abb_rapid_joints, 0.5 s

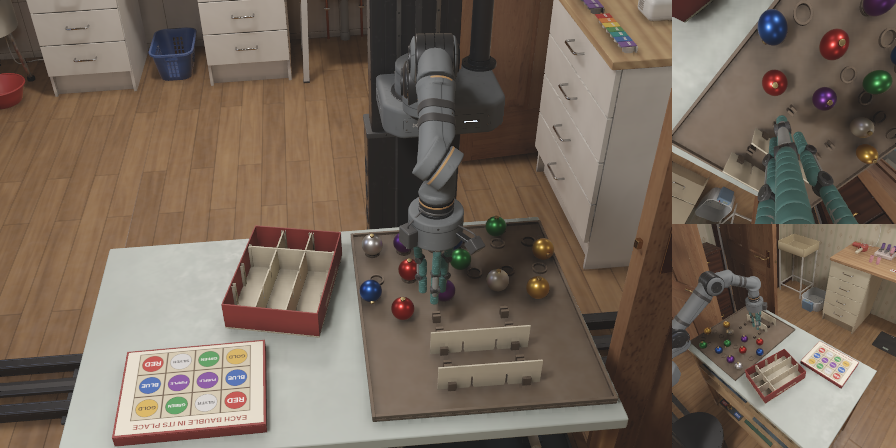R joints 6 1 47 75 -19 69 68, 662 -68 113, -1 0 -100, -100 6 1, 28. Torso joints 774. Base. Camera 1797 -290 1164, -79 3 -61, 7 100 -4
MoveAbsJ [5.9,0.9,47.1,74.6,-18.7,68.9,67.6], vmax, fine, tool0;
g_MoveTo 27.7;
Set_torso [774.1];
Set_base [0.0,0.0,0.0];

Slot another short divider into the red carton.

MoveAbsJ [1.1,-1.8,63.6,41.1,-26.1,89.8,64.8], vmax, fine, tool0;
